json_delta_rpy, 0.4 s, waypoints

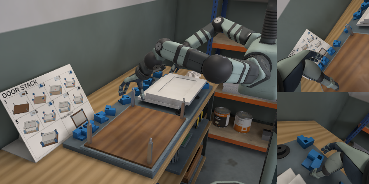R 604 -339 68, 40 11 -91, 26 -97 0, 65, tips 12 0 105, 20 78 105, 5 78 105, -8 34 56. L 512 380 219, 0 0 -100, -99 12 0, 81, tips 13 10 103, 18 -89 104, 3 -89 105, -11 -90 102. Base. Camera 15 1345 716, 40 -82 -41, -89 -45 3

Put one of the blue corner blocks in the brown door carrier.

{"right": {"position": {"x": 0.2, "y": 0.0, "z": -23.0}, "rotation": {"roll": 0.0, "pitch": -0.1, "yaw": 0.0}, "thumb": {"thumb_x": 0.1, "thumb_y": -0.2, "thumb_z": 0.0}, "index": {"index_x": 0.0, "index_y": 0.1, "index_z": 0.0}, "middle": {"middle_x": 0.0, "middle_y": 0.7, "middle_z": 0.2}, "ring": {"ring_x": 0.0, "ring_y": 0.0, "ring_z": 0.7}}, "left": {"position": {"x": -0.1, "y": 0.1, "z": -0.1}}, "base": {"forward": 0.0, "left": 0.2, "turn_left": 0.0}}
